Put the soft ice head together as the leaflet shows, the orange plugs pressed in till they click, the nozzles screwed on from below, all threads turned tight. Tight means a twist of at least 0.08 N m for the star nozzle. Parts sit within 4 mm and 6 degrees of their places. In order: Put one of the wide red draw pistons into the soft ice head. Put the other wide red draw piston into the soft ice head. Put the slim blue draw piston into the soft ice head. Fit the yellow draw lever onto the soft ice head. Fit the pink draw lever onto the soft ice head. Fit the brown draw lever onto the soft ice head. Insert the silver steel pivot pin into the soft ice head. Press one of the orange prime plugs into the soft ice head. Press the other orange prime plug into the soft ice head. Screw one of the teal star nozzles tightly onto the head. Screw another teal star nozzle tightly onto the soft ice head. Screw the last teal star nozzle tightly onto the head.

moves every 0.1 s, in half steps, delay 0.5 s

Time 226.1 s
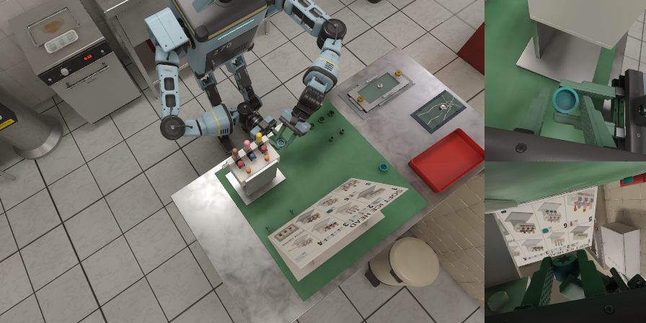C568 R527773376570500428572500570031e417758392 L525771379452574453430501572045e577731477

R502500501 L528458526
R496500499500504500500 L527458527
R469498487500522500500 L534448528
R441496477500542500500 L541440531
R423494471500558500500 L549432532
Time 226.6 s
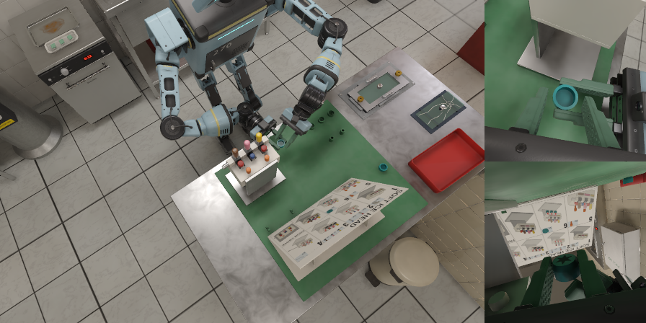C568 R527773376570500428572500570031e417758392 L527768380452574453430501572045e578731478

R423496468500566500500e533524514 L549430532e525466533
R439498460500558500500 L542442527502500501500e520470529
R460498451500546500500 L535456521e513478521
R482500449500526500500 L518478510
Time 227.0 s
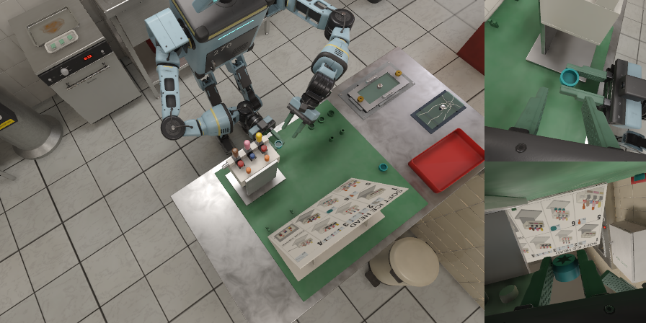C568 R521772374558500418582500558031e418760393 L535756387452574453430501572045e585724485

R498500455
R503502474
hold
hold
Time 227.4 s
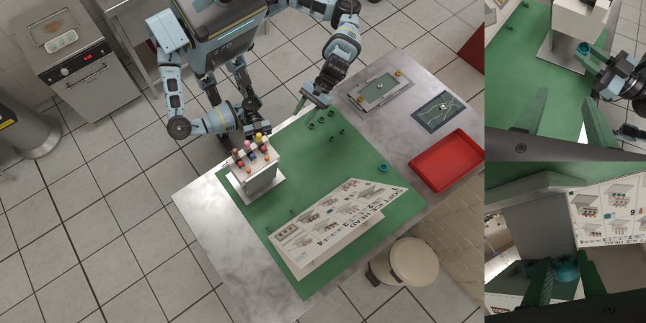C568 R508772366521500402598500521031e424764395 L544744393452574453430500572045e590718492

L502500501
R501500498
R503500487
R504500480
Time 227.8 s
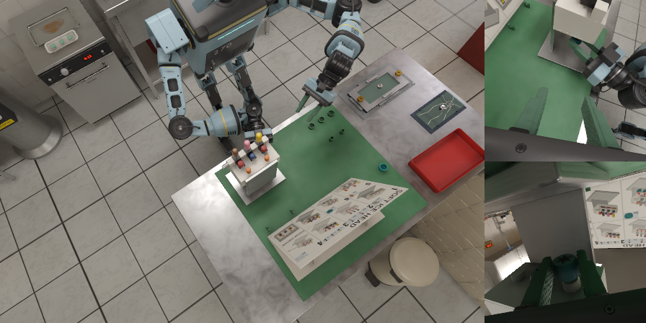C568 R507772359517500401599500517031e424763395 L545743393452574453430500572045e590718492

R503500484
hold
hold
hold
